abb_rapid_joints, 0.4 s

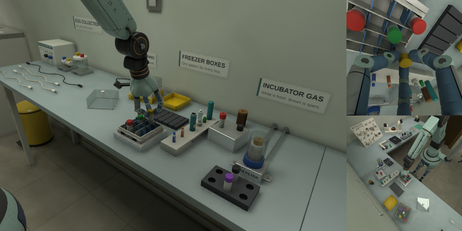R joints 1 22 111 1 22 -2, 505 -9 97, 27 0 -96, 96 0 27, 17, tips 0 -16 146, 15 8 146, -15 8 146. Torso joints 247. Base. Camera -2 -529 469, 68 56 -47, 65 -76 4
MoveAbsJ [1.0,22.3,111.1,0.7,21.6,-1.6], vmax, fine, tool0;
g_MoveTo 17.3;
Set_thumb [0.0,-16.0,146.1];
Set_index [14.7,8.2,146.2];
Set_middle [-15.1,8.0,145.6];
Set_torso [247.0];
Set_base [0.0,0.0,0.0];

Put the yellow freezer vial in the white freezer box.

MoveAbsJ [1.0,24.5,111.5,0.8,18.8,-1.7], vmax, fine, tool0;
g_MoveTo 2.5;
Set_thumb [0.0,-8.7,142.9];
Set_index [4.7,2.1,141.1];
Set_middle [-6.1,4.0,141.6];
Set_base [-0.1,0.0,0.0];
